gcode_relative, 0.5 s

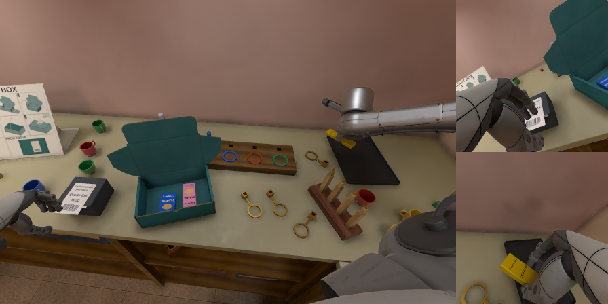R 515 -657 144, 3 1 -100, 31 -95 0, 27, tips 15 31 133, 24 74 135, 7 74 135, -12 73 131. L 530 303 169, 15 -13 -98, -95 25 -18, 36, tips 14 -25 134, 25 -76 135, 6 -77 135, -12 -77 131. Base. Head -22 46. Camera 129 -31 673, 64 -26 -72, -37 -93 0

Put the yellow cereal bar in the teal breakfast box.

T1 G91 G1 X11.7 Y138.3 Z32.4 A0.1 B0.0 C35.3 S12.5
T1 M100 (thumb) -1.0 0.0 -0.1
T2 G91 G1 X0.0 Y0.0 Z0.0 A0.0 B0.0 C0.0 S35.6
